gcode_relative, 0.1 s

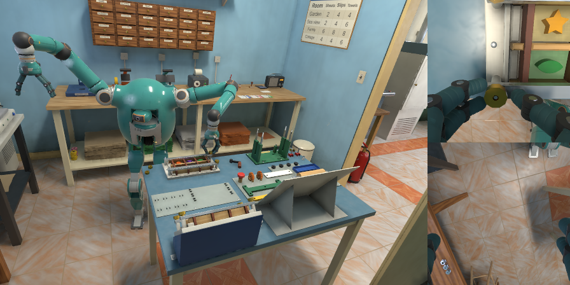R 373 -481 407, 0 0 -100, 0 100 0, 126, tips 0 -75 146, 12 74 147, -12 74 147. L 353 397 75, 0 0 -100, 17 -99 0, 26, tips 0 22 146, 12 -21 146, -12 -21 147. Base. Camera 1650 128 805, -87 19 -45, 17 98 9

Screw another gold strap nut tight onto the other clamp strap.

T2 G91 G1 X0.5 Y0.2 Z-0.3 A0.1 B-0.1 C12.4 S25.8
